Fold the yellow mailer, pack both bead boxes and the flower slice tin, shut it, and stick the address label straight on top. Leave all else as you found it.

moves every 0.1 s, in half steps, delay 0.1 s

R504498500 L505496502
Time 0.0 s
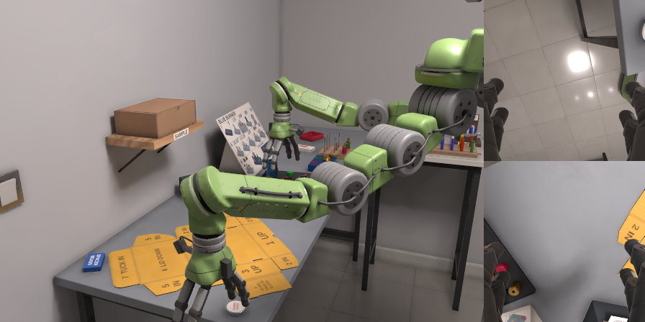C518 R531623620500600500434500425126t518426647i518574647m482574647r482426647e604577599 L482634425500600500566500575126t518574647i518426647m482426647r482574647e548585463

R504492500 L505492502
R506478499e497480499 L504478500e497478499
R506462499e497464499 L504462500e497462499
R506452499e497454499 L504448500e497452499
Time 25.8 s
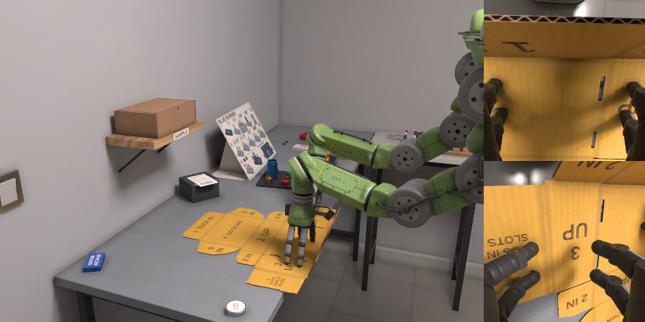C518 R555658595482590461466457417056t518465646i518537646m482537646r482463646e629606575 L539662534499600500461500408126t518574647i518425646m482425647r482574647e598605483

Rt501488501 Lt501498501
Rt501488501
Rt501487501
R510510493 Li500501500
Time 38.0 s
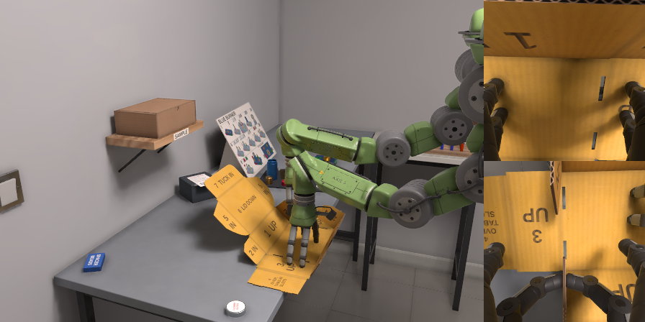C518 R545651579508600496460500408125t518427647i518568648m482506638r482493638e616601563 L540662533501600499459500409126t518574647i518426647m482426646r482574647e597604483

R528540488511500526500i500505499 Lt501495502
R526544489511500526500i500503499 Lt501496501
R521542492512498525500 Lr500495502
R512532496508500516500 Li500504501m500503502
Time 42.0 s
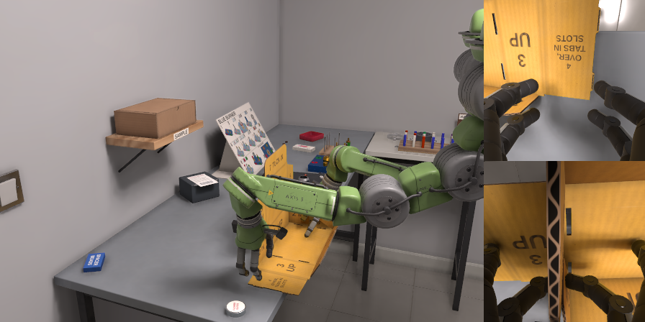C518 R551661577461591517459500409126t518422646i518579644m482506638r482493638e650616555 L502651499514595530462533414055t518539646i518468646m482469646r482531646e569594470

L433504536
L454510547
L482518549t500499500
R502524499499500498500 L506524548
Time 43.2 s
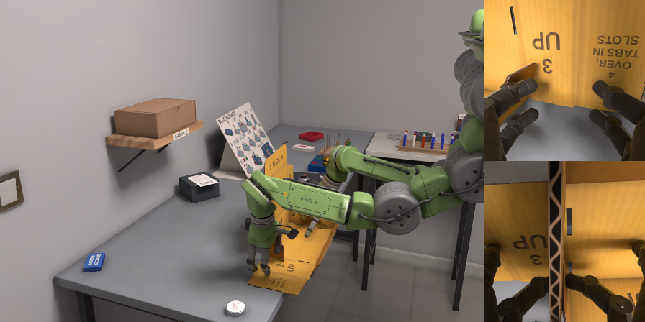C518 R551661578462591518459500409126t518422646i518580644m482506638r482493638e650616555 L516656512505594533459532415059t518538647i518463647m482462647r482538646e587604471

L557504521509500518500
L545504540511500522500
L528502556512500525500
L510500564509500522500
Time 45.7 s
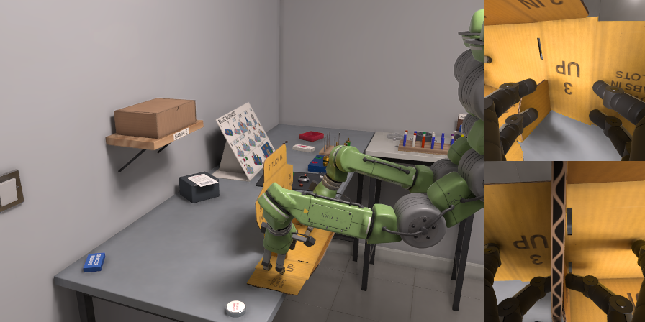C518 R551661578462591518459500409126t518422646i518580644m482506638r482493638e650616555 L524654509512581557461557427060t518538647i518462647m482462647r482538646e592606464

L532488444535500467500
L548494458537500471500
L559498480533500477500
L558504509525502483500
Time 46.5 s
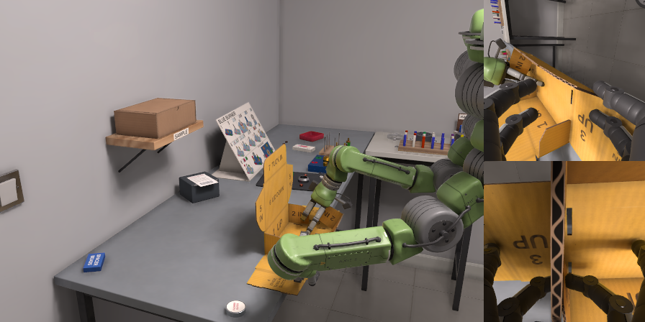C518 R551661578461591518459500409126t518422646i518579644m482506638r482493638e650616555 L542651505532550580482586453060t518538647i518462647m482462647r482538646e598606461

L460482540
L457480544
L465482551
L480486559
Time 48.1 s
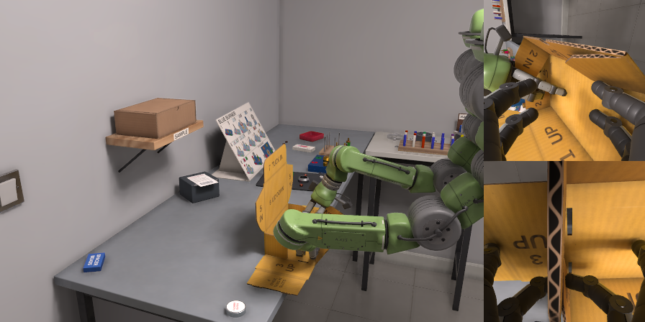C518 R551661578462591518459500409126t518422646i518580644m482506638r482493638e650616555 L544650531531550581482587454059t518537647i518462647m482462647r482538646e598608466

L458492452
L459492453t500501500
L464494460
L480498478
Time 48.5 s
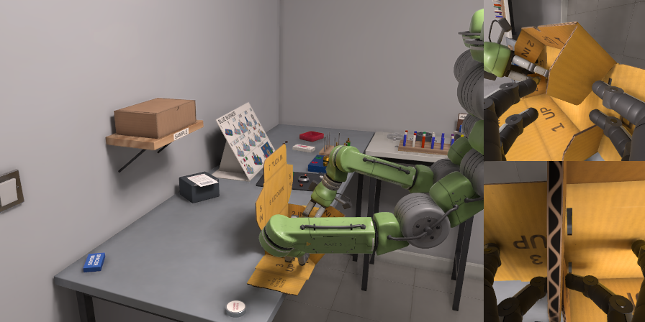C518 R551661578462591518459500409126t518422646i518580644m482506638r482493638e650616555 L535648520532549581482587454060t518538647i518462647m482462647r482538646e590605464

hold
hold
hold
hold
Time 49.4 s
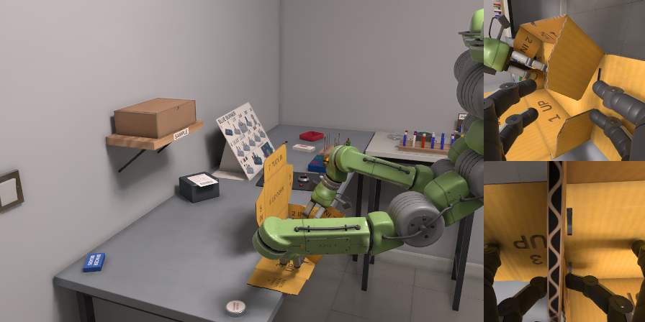C518 R551661578462591518459500409126t518422646i518580644m482506638r482493638e650616555 L534649519532550581482587454060t518538647i518462647m482462647r482538646e589605464

hold
L495502462495498498500
L491502424488496495500e495496480
L491502409488496493500e490492476
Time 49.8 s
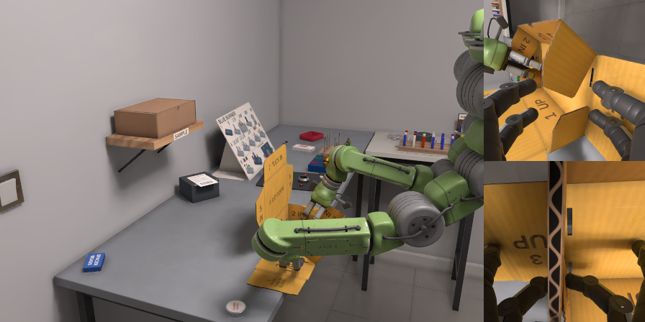C518 R551661578462591518459500409126t518422646i518580644m482506638r482492638e650616555 L533649511531552579484585450060t518538647i518462647m482462647r482538646e589604462

Re502506499 L489504410488496493500
L488504408486496494500
L488504408486496494500
L490508416488496495500
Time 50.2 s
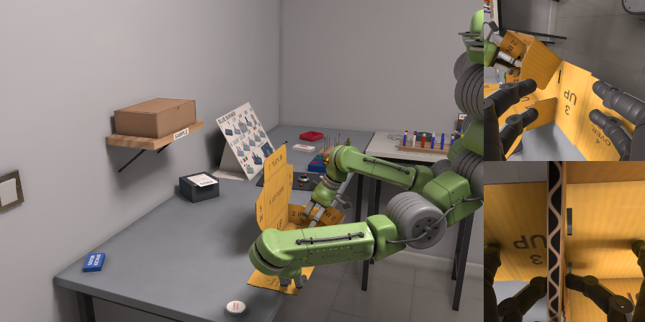C518 R551661578462591518459500409126t518422646i518579644m482506638r482493638e650616555 L530650491531558575490581442060t518538647i518462647m482462647r482538646e585601456

L491520428491498495500
Re502500499 L496548460496498496500e478500482
L501570493503498496500
L509552522
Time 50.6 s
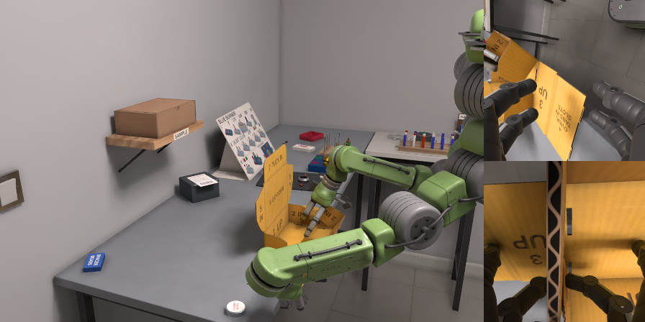C518 R551661578462591518459500409126t518422646i518579644m482506638r482493638e650616555 L530659481532558575494580441060t518538647i518462647m482462647r482538646e581601452

L516516541
L519488547496502502500
L519470542496502502500
L514446533493504504500
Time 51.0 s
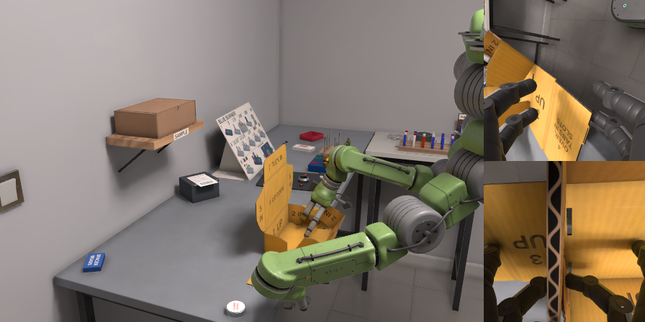C518 R551661578462591518459500409126t518422646i518579644m482506638r482493638e650616555 L533658490532559574492579440060t518538647i518462647m482462647r482538646e587603456

L512428528488506508500
L514422533485508510500
L519426542482508509500
L521432552478508511500
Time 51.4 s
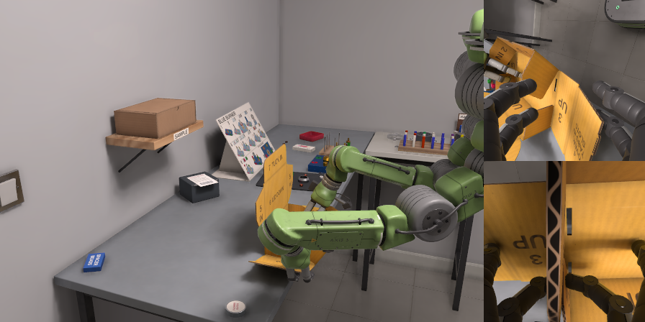C518 R551661577462591518459500409126t518422646i518579644m482506638r482493638e650616555 L537642496530570565484571431060t518538647i518462647m482462647r482540646e594597461

L526440561479510512500r500497500
L529450568481510512500
L531460572481508512500r500496501
L533470575483506511500
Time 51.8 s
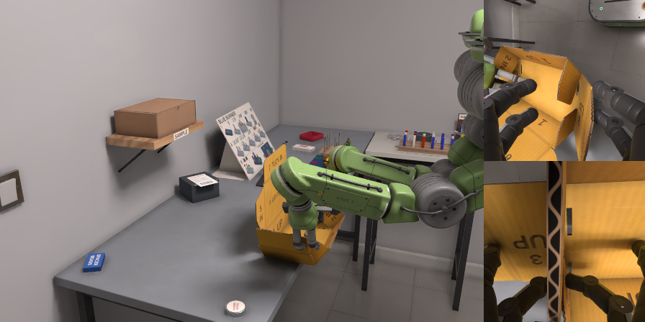C518 R551661578462591518459500409126t518422646i518579644m482506638r482493638e650616555 L543631510526582551473557422060t518538647i518462647m482462647r482539646e601594466

L532478578482506509500r500496500
L533490580482506509500
L532500578484504508500
L527512569486502507500
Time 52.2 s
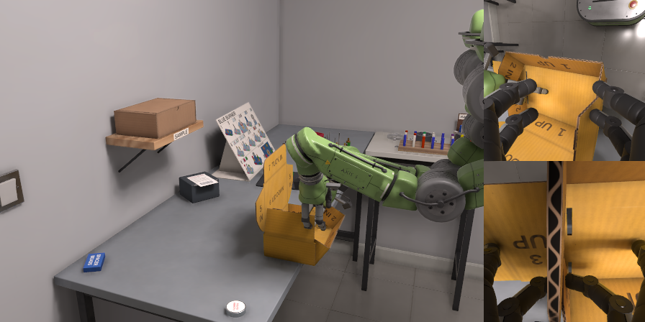C518 R551661578462591518459500409126t518422646i518579644m482506638r482493638e650616555 L550629526521590538466543416060t518538647i518462647m482462647r482538647e604593470

L521522556488500504500
L512518534494500501500
L502506508500500500500r500493500
L486492471509500496500
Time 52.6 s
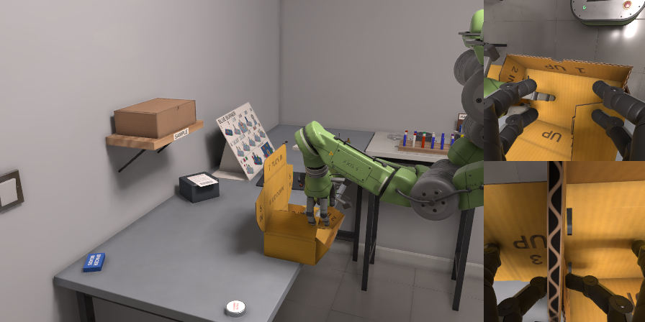C518 R551661578462591518459500409126t518422646i518579644m482506638r482493638e650616555 L553632533519593532466537414060t518538647i518462647m482462647r482540647e604594473

L472484440516498492500
L465480426518498491500r500497500
L465480424518498491500
L457490423516498492500r500500499
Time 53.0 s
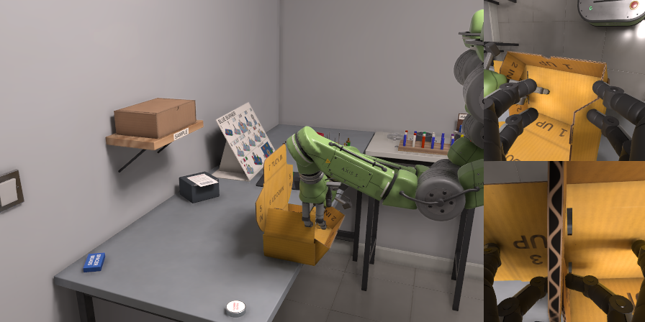C518 R551661578462591518459500409126t518422646i518580644m482506638r482493638e650616555 L547627519524587544469550419060t518538647i518462647m482462647r482535647e603591468

L453504423516500492500
L446516422515500495500r500503500
Re506502499 L441524422515500495500e454482478
L439528423515500495500e443478475
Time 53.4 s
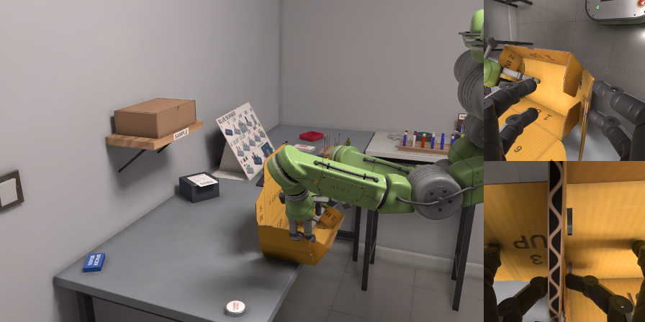C518 R551661578461591518459500409126t518422646i518580644m482506638r482493638e650616555 L536629502528579555472561426060t518538647i518462647m482462647r482537646e594588464

Re502506499 L439530426513500496500e437480471
L439536441513500498500r500501500
L439544459513498498500
L444548477512498501500
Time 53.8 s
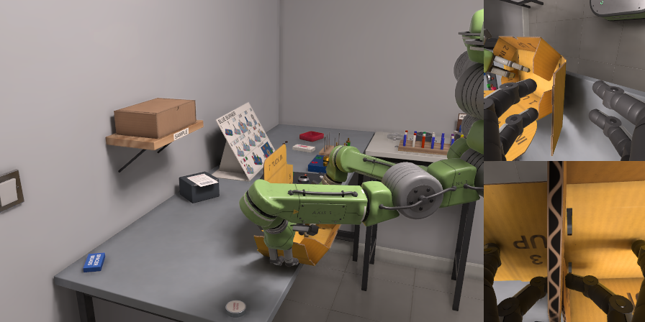C518 R551661578462591518459500409126t518422646i518579644m482506638r482493638e650616555 L523637489531571564475570434060t518538647i518462647m482462647r482538646e580586458

L454554492508498503500
L466558508506500504500
L477556520505500502500
L487536518
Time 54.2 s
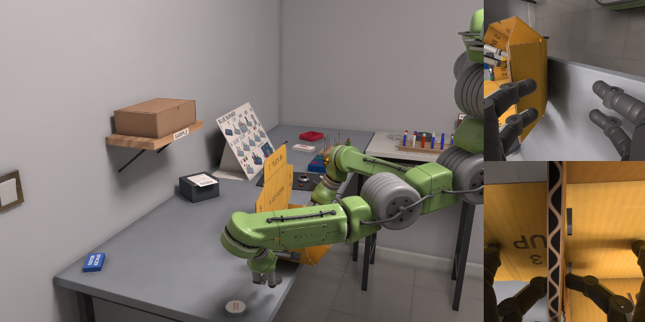C518 R551661578462591518459500409126t518422646i518579644m482506638r482493638e650616555 L515648489531566568474575439060t518538647i518462647m482462647r482538646e571591456

L495514509499498503500
hold
hold
L510492524487496504500t500503500i500497500m500498500r500503500
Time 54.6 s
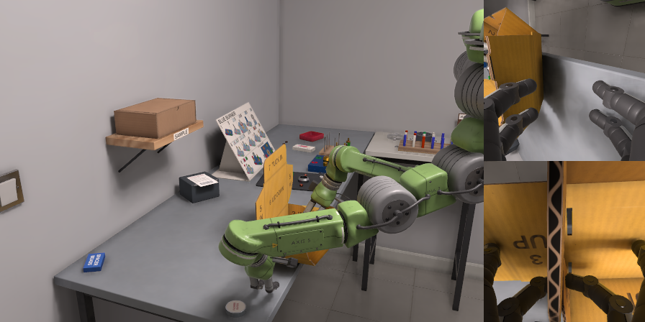C518 R551661578462591518459500409126t518422646i518579644m482506638r482493638e650616555 L515650490529567569474574439060t518538647i518462647m482462647r482538646e571592456

L520482544474492511500t500508500i500492500m500492500r500508500
Rt500498499 L528474548469484513500
Rt500495497 L531470545470476512500
Rt500492496 L535470539470470512500
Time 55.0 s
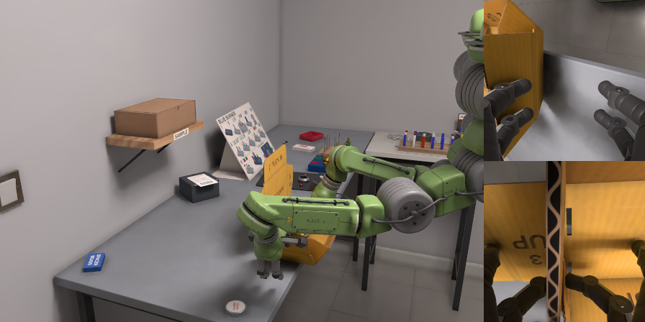C518 R551661577461591517459499409126t518419644i518578644m482506638r482493638e650616555 L520645499515582555476557421074t518545647i518455647m482455647r482545647e587596463

Rt501493496 L535470534470466512500i500498500
Rt502496498 L537472533474460511500
Rt503502501 L541478533478456509500
L544486530483454506500
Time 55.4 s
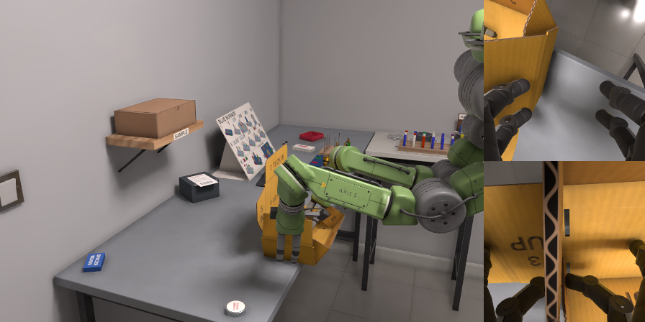C518 R551661577461591516459498409126t519414642i518578644m482506638r482493638e650616555 L527639505493592538498538408075t518546647i518454647m482454647r482545646e605598466

L543494528487452506500
Rt499512506 L543498528489450505500i500498500
Rt499517507 L544500525491450504500
Rt498520508e500500500 L544506521498454505500e550510480
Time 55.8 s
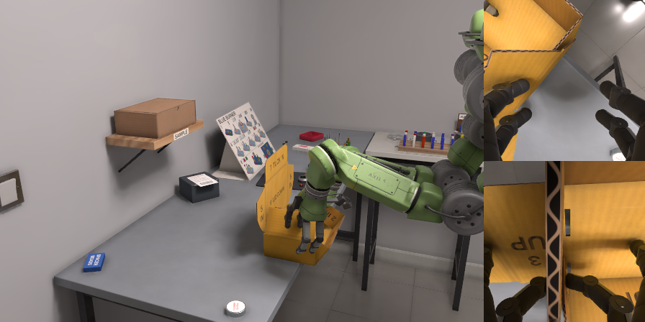C518 R551661577461591516459499409126t518417643i518579644m482506638r482493638e650616555 L537638510477594525531531410076t518546647i518454647m482454647r482545646e618598463

Rt500520508 L546516517507458505500
L548526512515462508500
Rt503514506 L547532510519466511500
L539530521521470512500
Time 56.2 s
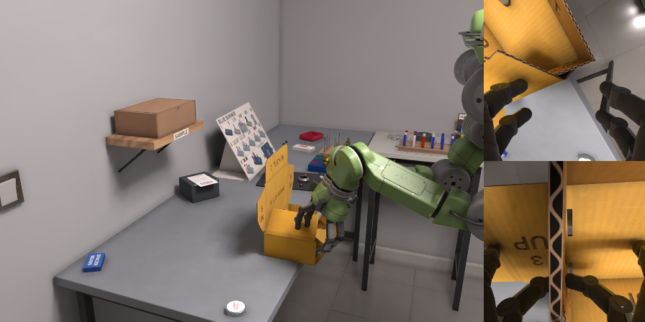C518 R551661578462591518458500409126t517422646i518580643m482506638r482492638e650616555 L546642513463590524553542426079t518546647i518451647m482454647r482545646e631600455

L528524533521474514500i500502500
L513516527513484509500i500503500
Li500503500
Li500503500
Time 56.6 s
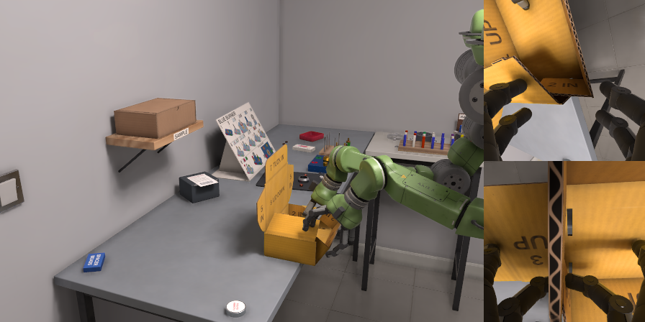C518 R551661578462591518459500409126t518422646i518580643m482506638r482492638e649616555 L550644517454584528559553439078t518546647i518452646m482454647r482545646e636601449

Li500504500
L496506502t500497500i500504500m500503500r500497500
L489504505496504496500t500495500i500506500m500505500r500495500
L479502508495506494500m500505500r500495500
Re504500500 L474502511496506491500t500495500i500506501m500505500r500495500e470512530
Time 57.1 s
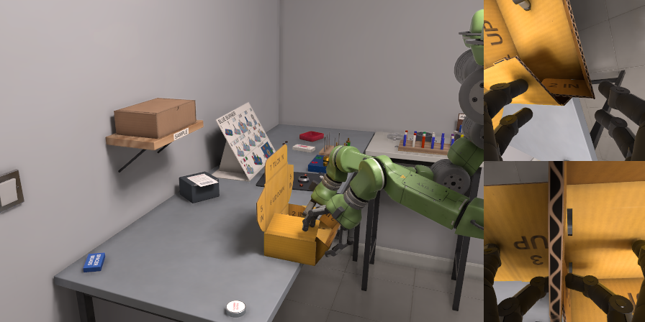C518 R551661578462591518459500409126t518422646i518580643m482506638r482492638e649616555 L549644518455585528559552438071t518542647i518455646m482457647r482543646e634602451

L471502510495508489500t500501500i500506501m500504500
L472500512495508489500t500496500i500506501m500506500r500494500
L472500512495508489500t500487498i500519497m500519497r500481497
L470500512495508489500t500477495i500530493m500530492r500469492
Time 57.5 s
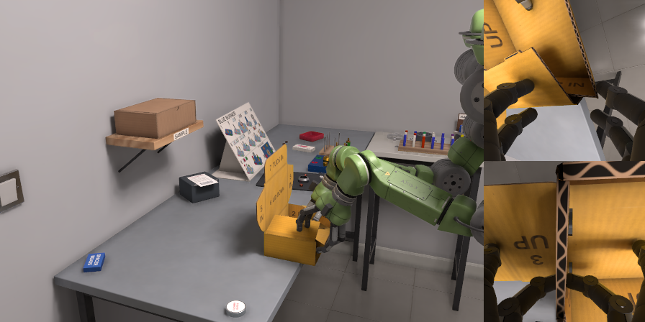C518 R551661578462591518459500409126t518422646i518580643m482506638r482492638e650616555 L544644520463588528559546433063t518540647i518462647m482463647r482537646e627603458

L470500512496506491500t500483496i500523494m500522494r500478494
L482500509497504495500t500486498i500516497m500513497r500487497
L491502504498502496500t500493500i500502502m500499503r500502503
L494510505496508487500t500495500i500495503m500493504r500507504
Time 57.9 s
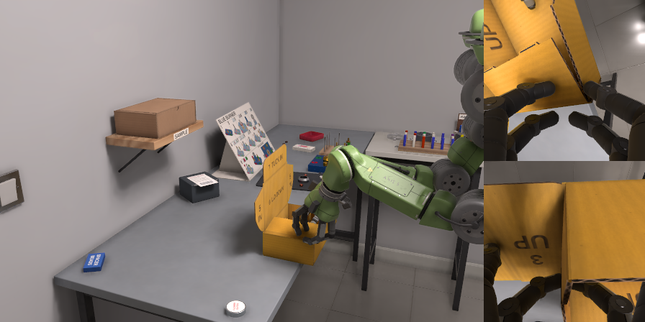C518 R551661578462591518458500409126t519422646i518580644m482506638r482492638e649616555 L540644521469591527558541430026t518526645i518484642m482488641r482512641e621602462

L494516510488516477500t500497500i500494503
L492506511474514475500t500499501i500493503m500493502r500507502
L492494511459510476500t500500501i500493503m500494502r500506502
L491490509456512479500t500501500i500492502m500493502r500505501
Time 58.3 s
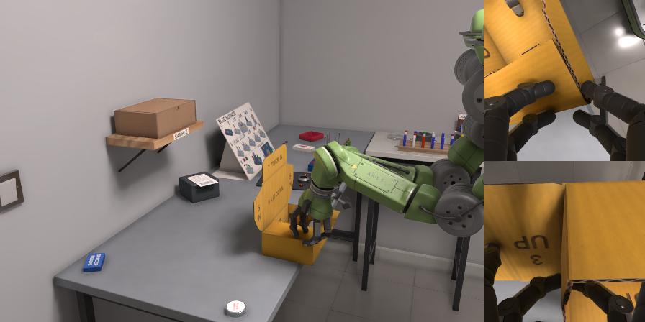C518 R551661578462591518458500409126t519422646i518579644m482506638r482492639e649616555 L540644522485598516557522421028t519526646i518481644m482482644r482520645e609597471

L488490508463520485500t500498500i500495502m500497502r500501501
L485494505477534494500t500511500i500485502m500486501r500513501
L483498502490548498500t500505501i500489503m500492501r500508501
L482502500497552499500t500510500i500482502m500488500r500512500
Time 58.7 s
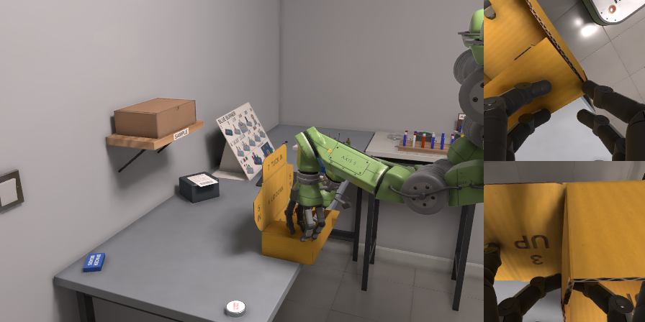C518 R551661578462591518458501409126t519423646i518580643m482506638r482492639e649616555 L537642523494600496540499408039t519530646i518475645m482472646r482528646e600593479

L487502502500532500500t500506500i500482502m500492500r500508500
L495504503501512502500i500482501
Li500486500
L500504500500500500500
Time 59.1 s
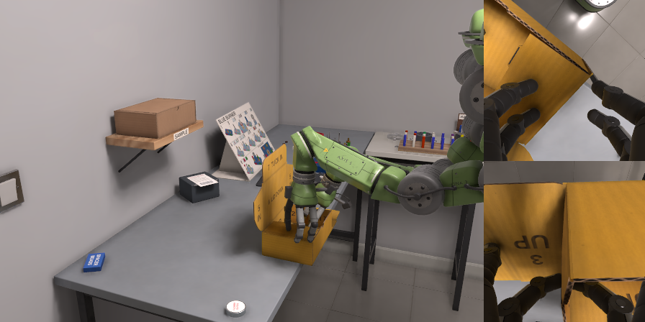C518 R550661578462591518458501409126t519423646i518580644m482506638r482492639e649616555 L535642523494600497521499402062t519537646i518459647m482463646r482537647e599594479

hold
Li500498500
R498500501500500500500 L498500501i500500501
Li500502501
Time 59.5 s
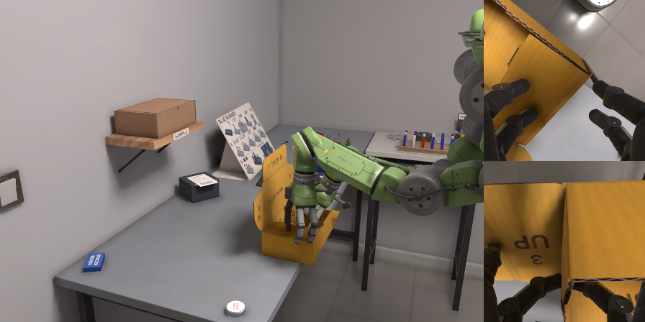C518 R551661578462591518458501409126t519423646i518579644m482506638r482492639e649616555 L536642523494600497521499402067t519538646i518455646m482462646r482537647e599594479

Rt499494497 Li500503501
Rt498482491 Li500504501
R504508498t497479489 Li500505500
Rt499490494i500499500 Li500506500
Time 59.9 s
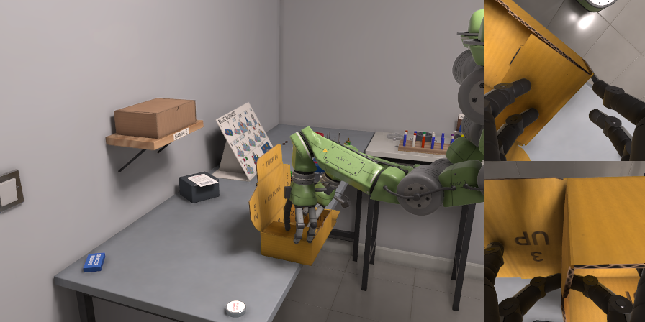C518 R550660578462591518458500409126t518417643i518573646m482506638r482492639e649616555 L535642523494600498521499402066t519538646i518456647m482462646r482537647e599594479

R506514499t501505502 L502502499500506500500i500506500
R511528499499498498500t501512506 L502504499500516500500i500506500
R513532498 L498504501502528499500i500506500
R512532496500498496500 L491506504505542497500
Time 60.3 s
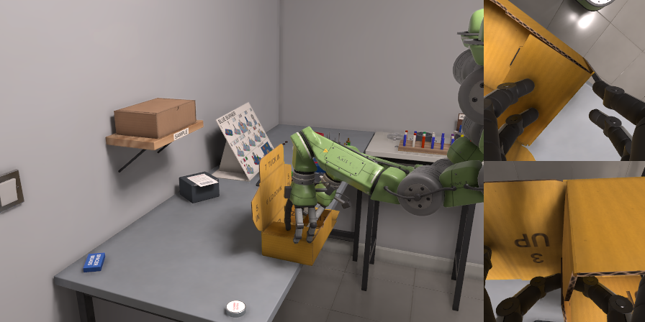C518 R550661578460590516458498409126t518418643i518575645m482506638r482492638e650616555 L535642523494600498513499401061t519538646i518461647m482462646r482537647e599595478

Rt502505503 L485508510511550495500
R510528497t504509505 L485510514514552493500
Rt505510506 L487514520518548491500
Rt506510506 L491518522519542488500
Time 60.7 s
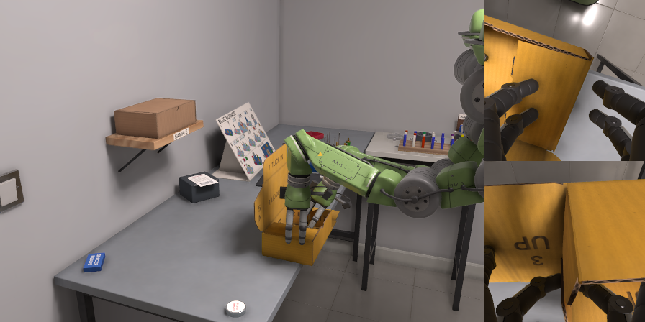C518 R550661578460590516458498409126t517418644i518575645m482506638r482492639e650616555 L532644526500600509477509403056t519538646i518465646m482462646r482537647e595596479

Rt506511505 L496526520507528492500i500497501
L501534515487512504500i500494501
L503528510478504511500i500494501
hold
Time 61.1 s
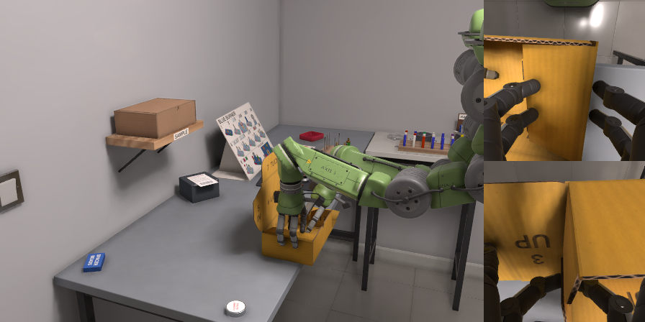C518 R550660578461590517459499409126t520420645i518576645m482506638r482492639e650616555 L532649529504600508460509409058t519538646i518464646m482462646r482538647e593597482

L500502500496498502500i500497500
Li500498500
Li500499500
L497502499498502501500t500495500i500505500m500505500r500495500
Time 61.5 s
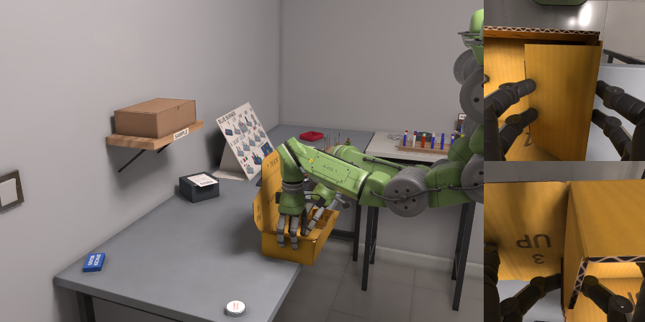C518 R550660578461590517459500409126t520420645i518577644m482506638r482492639e650616555 L532650529503600505461506408061t519538646i518461647m482461646r482538647e593597482

L490508498495504503500i500505500
L487512497493504504500t500495500i500505500r500495500
L494512496493502504500t500495500i500501500m500501500r500495500
L497512495t500495500m500499500r500495500
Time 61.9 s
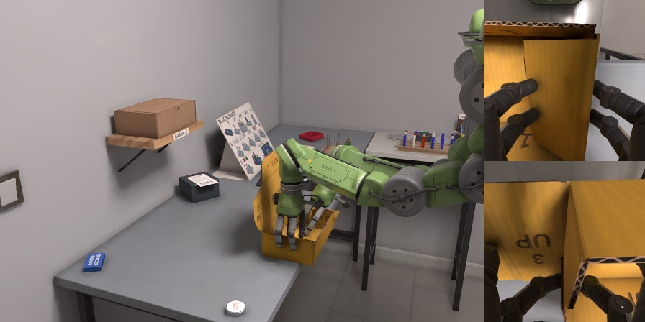C518 R550660578461590517459500409126t520420645i518577644m482506638r482492639e650616555 L530652529501600501458502409053t519533646i518464647m482464646r482533647e592597483

L496512493t500495500r500495500
L496510493t500495500r500495500
L499510494t500495500r500495500
L499510494t500495500r500495500
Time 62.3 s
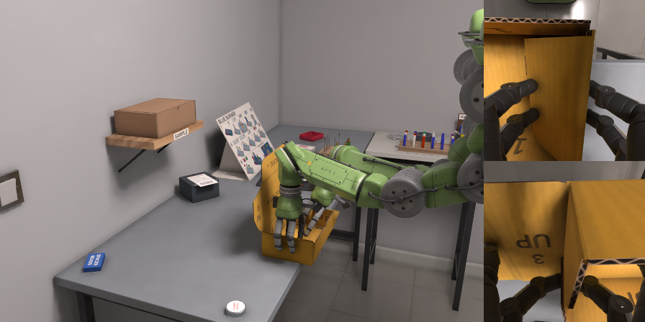C518 R550660578461590517459500409126t520420645i518577644m482506638r482492639e650616555 L530654528500600500458500409047t519527646i518463647m482463646r482527647e592598483

L496510493t500495500r500495500
L496510493t500495500r500495500
L498510492t500495500r500495500
L499510494t500495500r500495500
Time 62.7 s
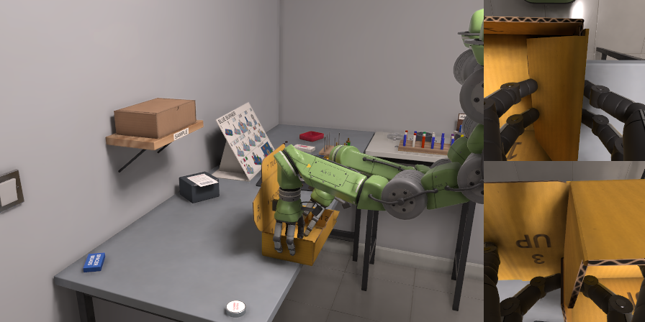C518 R550660578461590517459500409126t520420645i518577644m482506638r482492639e650616555 L529655526500600500458500409041t519521646i518463647m482463646r482521647e592598482

L497510495t500495500r500495500
L496508493t499500500r500495500
L498508492t500501500r500495500
L498508492r500495500
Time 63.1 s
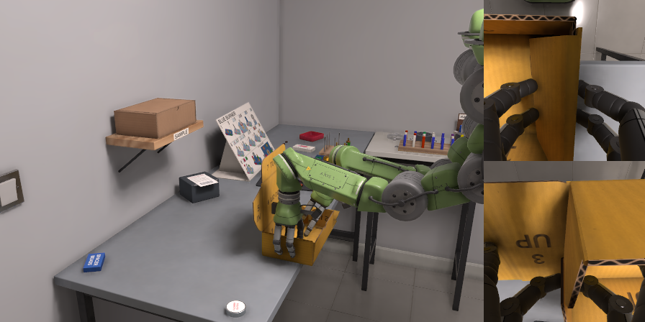C518 R550660578461590517459500409126t520420645i518577644m482506638r482492639e650616555 L528657525500600500458501409038t518517647i518463647m482463646r482516647e592599482

L497506495r500495500
L498506496r500495500
Lr500495500
Lr500495500
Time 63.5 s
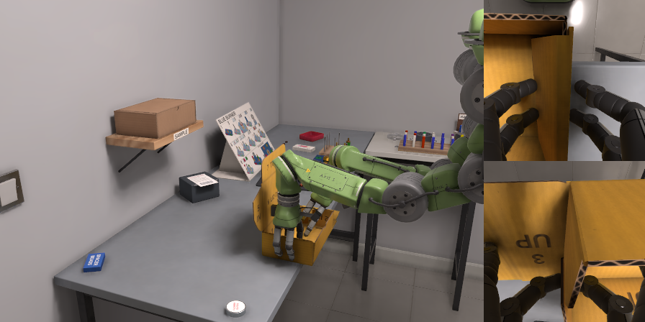C518 R550660578461590517459500409126t520420645i518577644m482506638r482492639e650616555 L528658524500600500459500409039t518518647i518463647m482463646r482511647e592599482

L500502500t500495498i500508499m500508499r500493497
Lt500486494i500523495m500522495r500480489
Lt500478489i500535489m500535489r500470480
L501500502t500481490i500533488m500533488r500468479
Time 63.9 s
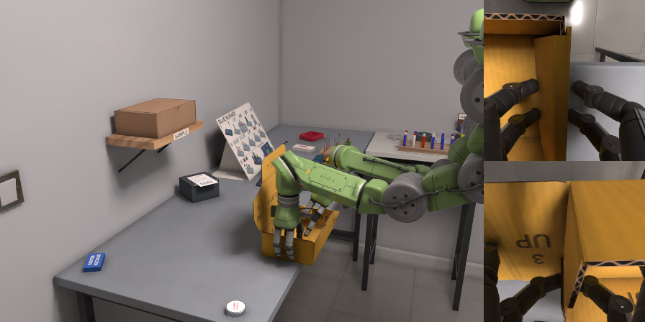C518 R550660578461590517459500409126t520420645i518576644m482506638r482492639e650616555 L528659524500600500459500409022t518509643i518471646m482471645r482508646e592600482

Lt500486493m500529490
Li500521492m500520493
Li500513496m500512496
hold
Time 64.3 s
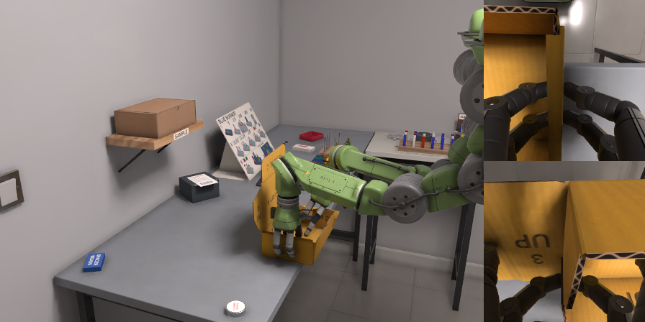C518 R550660578461591517459499409126t520419645i518576645m482506638r482492639e650616555 L528659523500600500459500409004t518504641i518484642m482484642r482503644e592600481

Li500513495
Lm500513495
hold
Lt500512500i500493499m500506501r500493495
Lt500514503i500489502m500511497r500491495
Lt500521506i500487503
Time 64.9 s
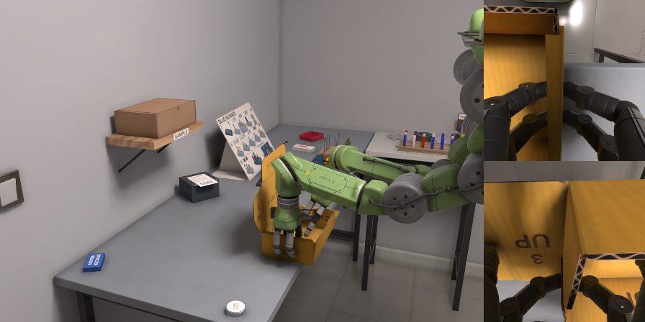C518 R550660578461590517459499409126t520420645i518576645m482506638r482492639e650616555 L528659523500600500459500409010t518508641i518482642m482484644r482505644e592600481

Lt500521505i500487503m500508497
Lt500522503i500486502
Lt500522502i500486502r500488494
Lt500521500i500486501r500489494
